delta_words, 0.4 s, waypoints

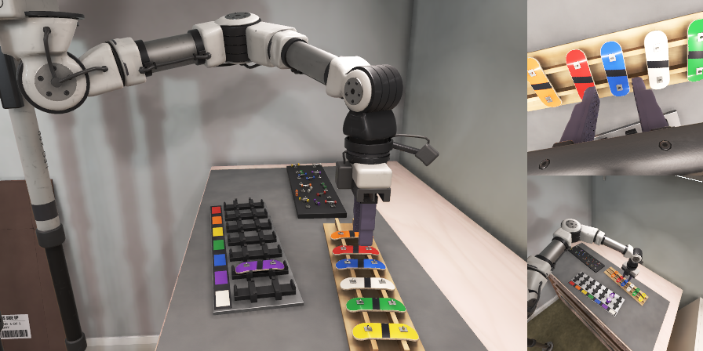R 153 285 569, 0 100 1, -4 1 -100, 37. Base. Camera 375, -1 31 95, 100 2 0

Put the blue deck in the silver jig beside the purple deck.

R right 1 down 50 tipnear 1 B500500500
